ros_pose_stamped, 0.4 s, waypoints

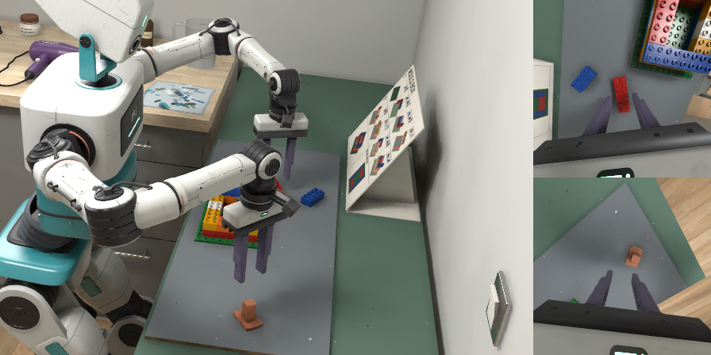R 457 -283 97, 0 1 -100, -71 -70 -1, 45. L 475 184 61, 0 0 -100, -94 -34 0, 48. Base. Camera 517 -1508 1024, -3 87 -50, 99 9 9
right_pose: {position: {x: 0.4573, y: -0.2828, z: 0.0970}, orientation: {x: -0.922, y: 0.386, z: 0.001, w: 0.004}}
right_gripper: {position: 0.0449}
left_pose: {position: {x: 0.4751, y: 0.1839, z: 0.0615}, orientation: {x: -0.819, y: 0.574, z: -0.001, w: 0.002}}
left_gripper: {position: 0.0483}
base: {forward: 0.0000, left: 0.0000, turn_left: 0.000}

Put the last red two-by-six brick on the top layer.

right_pose: {position: {x: 0.4652, y: -0.3267, z: 0.0827}, orientation: {x: -0.886, y: 0.464, z: 0.001, w: 0.000}}
left_pose: {position: {x: 0.4751, y: 0.1841, z: 0.0616}, orientation: {x: -0.819, y: 0.574, z: -0.001, w: 0.002}}
base: {forward: 0.0001, left: 0.0000, turn_left: 0.000}
